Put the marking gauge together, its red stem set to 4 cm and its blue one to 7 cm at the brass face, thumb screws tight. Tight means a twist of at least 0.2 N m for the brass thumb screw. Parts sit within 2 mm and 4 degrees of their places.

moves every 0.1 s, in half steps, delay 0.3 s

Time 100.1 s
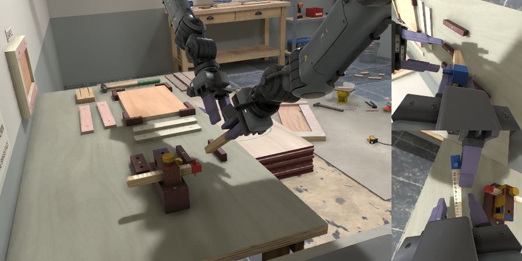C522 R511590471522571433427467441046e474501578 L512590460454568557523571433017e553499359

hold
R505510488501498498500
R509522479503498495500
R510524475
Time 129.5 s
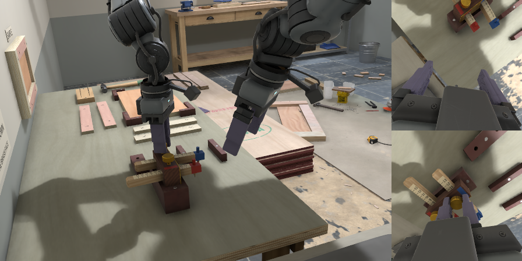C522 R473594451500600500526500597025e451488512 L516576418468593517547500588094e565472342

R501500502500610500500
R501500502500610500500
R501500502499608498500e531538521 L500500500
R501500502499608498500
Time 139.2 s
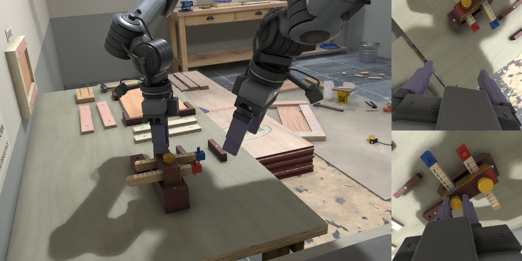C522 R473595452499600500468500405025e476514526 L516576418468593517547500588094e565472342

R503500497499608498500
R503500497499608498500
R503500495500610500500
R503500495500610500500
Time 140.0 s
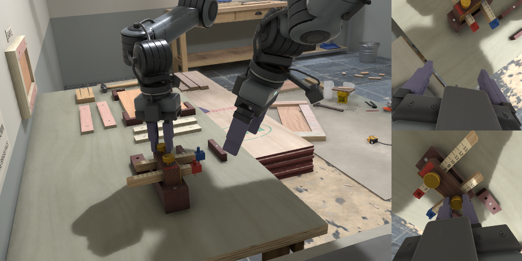C522 R473595452500600500409500541025e501523529 L516576418468593517547500588094e565472342

R499500498500610500500
R499500498500608500500
R499500498500608500500
R500500500500608500500
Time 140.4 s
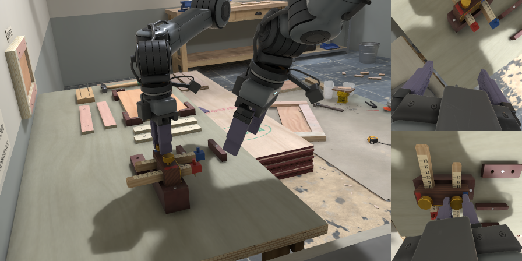C522 R474595451500600500470500595025e509525531 L516576418468593517547500588094e565472342

R500500500500602500510
R500498500499562498500
R501498502499520498500
hold
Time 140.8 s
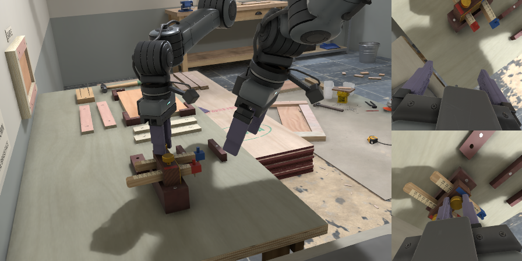C522 R473595451500600500548500587025e513525531 L516576418468593517547500588094e565472342

R502500499500492500500
R499500498498454501500
R499500498498412501500
R498500501500394500500
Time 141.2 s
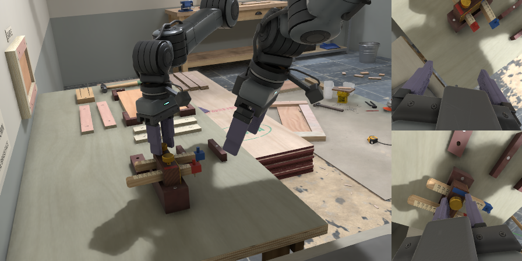C522 R474595452500600500555499584035e514525531 L516576418468593517547500588094e565472342

R498500501500392500500e474498495
R500500500500392500500
R500500500500392500500
R500500500500392500500
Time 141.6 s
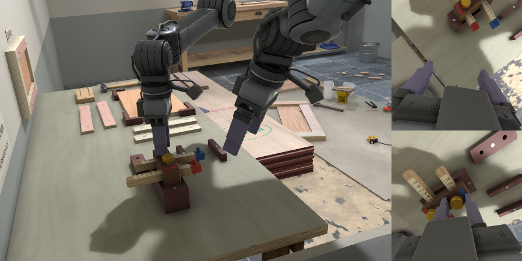C522 R474595451500600500484500599035e510525531 L516576418468593517547500588094e565472342

R500500500500392500500
R499500498502392499500
R499500498502392499500
R499500498499392498500
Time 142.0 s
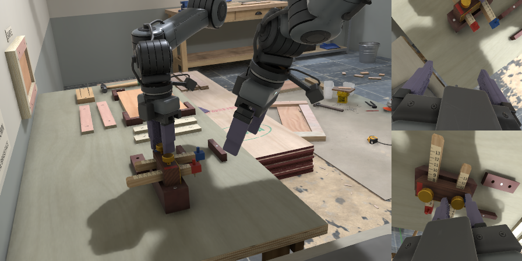C522 R473595452499600500416500554035e503524530 L516576418468593517547500588094e565472342

R500500500499392498500e437482490
R500500500500392500500
R498500501502392499500
R501500502502392499500
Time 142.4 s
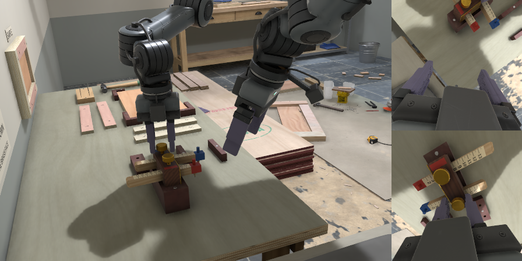C522 R474595451500600500404500473035e491521528 L516576418468593517547500588094e565472342

R500500500500394500500
R500500500499392498500
R500500500499392498500
R500500500500392500500
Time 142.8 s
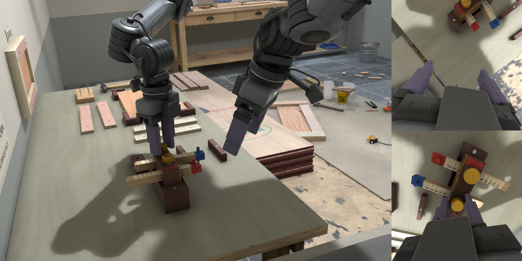C522 R473595451499600500455500411035e478515526 L516576418468593517547500588094e565472342

R502500499500392500500
R500498500500392500500
R500498500500392500500
R500500500500392500500
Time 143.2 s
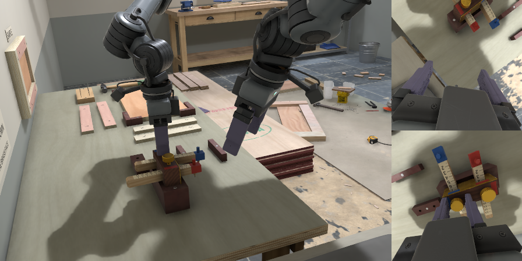C522 R474595451500600500536500407035e468509524 L516576418468593517547500588094e565472342

R499500498499392498500e474472486
R499500498499392498500
R500500500500392500500
R500498500500390500500
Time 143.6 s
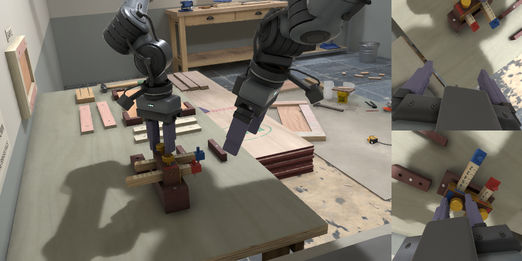C522 R473595451500600500593500463035e461502521 L516576418468593517547500588094e565472342

R500498500500390500500
R500500500500392500500
R502500499500392500500
R501500498500392500500
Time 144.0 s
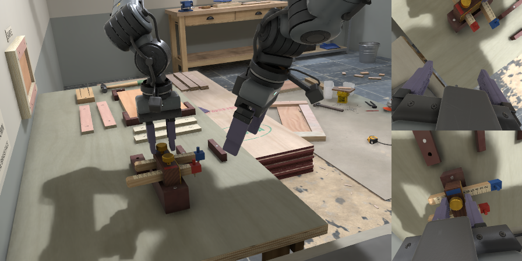C522 R473595451500600500590500544035e455494516 L516576418468593517547500588094e565472342

R498500501500400500500e487470476
R498500501500438500500
R500500500500478500500
hold
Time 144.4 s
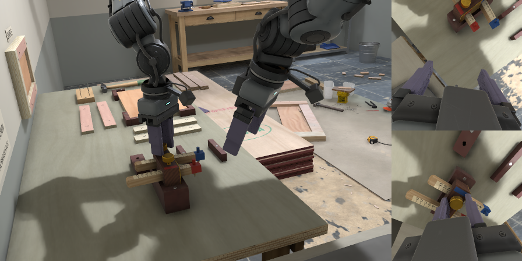C522 R473595451500600500530500595035e451487511 L516576418468593517547500588094e565472342

hold
R500500500500502500466
hold
hold
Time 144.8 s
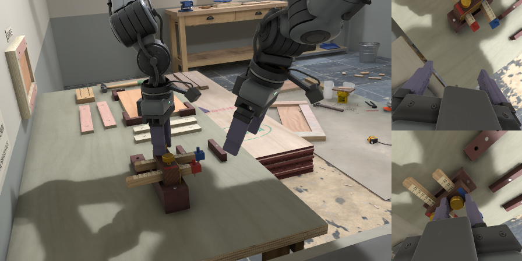C522 R473595451500600500520500598035e451486510 L516576418468593517547500588094e565472342

hold
hold
hold
R500500500500506500500
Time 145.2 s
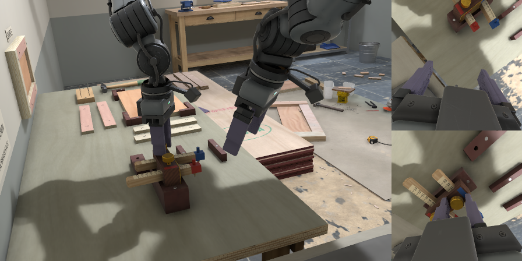C522 R473595451500600500521500598026e451486510 L516576418468593517547500588094e565472342

R500500500500542500500
R500500500500582500500
R500500500499600498500
R500500500500602500500
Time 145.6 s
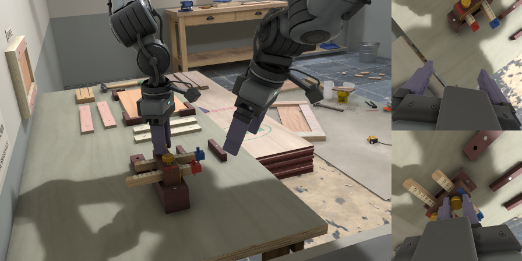C522 R474595451500600500534500594025e451487511 L516576418468593517547500588094e565472342

R501500502500602500500
R501500502500602500500
R501500502499602498500
R501500502499602498500
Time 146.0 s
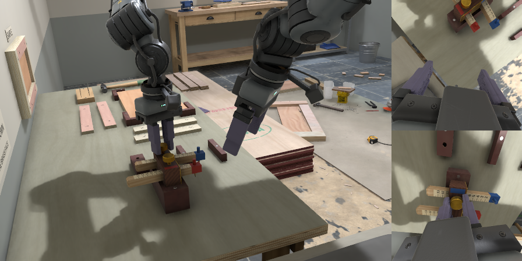C522 R473595451499600500590501544025e455494516 L516576418468593517547500588094e565472342

R502500501499602498500e530536519
R502500501499602498500
R502500501499602498500
R504500501499602498500
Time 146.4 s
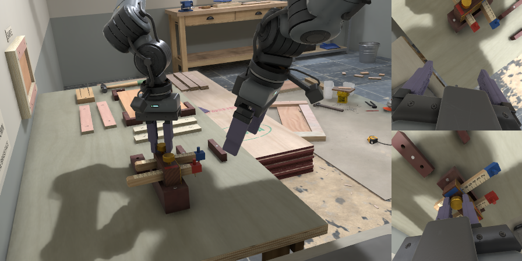C522 R473595451499600500595501468025e461502521 L516576418468593517547500588094e565472342

R504500501499602498500
R504500501499602498500
R504500499499602498500
R504500499499602498500
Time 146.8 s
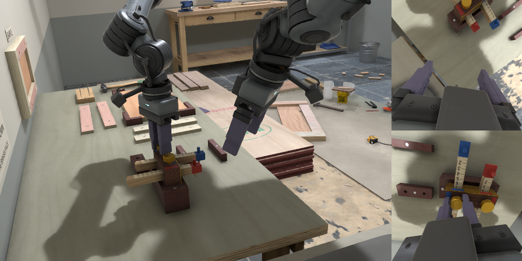C522 R473595451499600500544500410025e467508524 L516576418468593517547500588094e565472342

R504500499499602498500
R506500498499602498500e551530505
R505500496499602498500
R503500497499602498500
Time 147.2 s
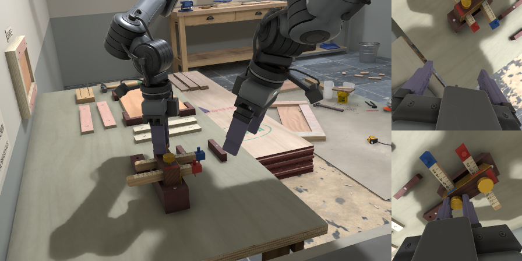C522 R473595452499600500468500405025e475514526 L516576418468593517547500588094e565472342

R503500497499602498500
R503500497499602498500
R503500495500602500500
R503500495500602500500
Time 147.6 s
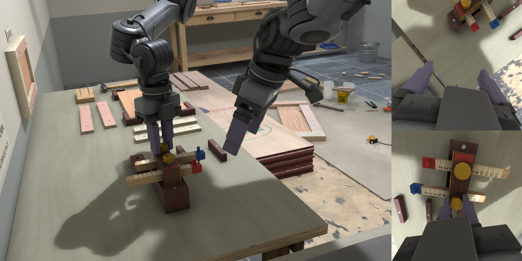C522 R473595452500600500411500455025e487519528 L516576418468593517547500588094e565472342

R501500498500602500500
R501500496500602500500
R501500496500602500500
R501500498500602500500
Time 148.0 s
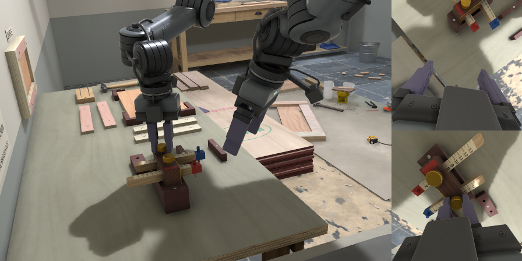C522 R473595452500600500402500522025e497523528 L516576418468593517547500588094e565472342

R499500498500602500500
R499500498500596500500
R499500498500566500500
R499500498499532502500
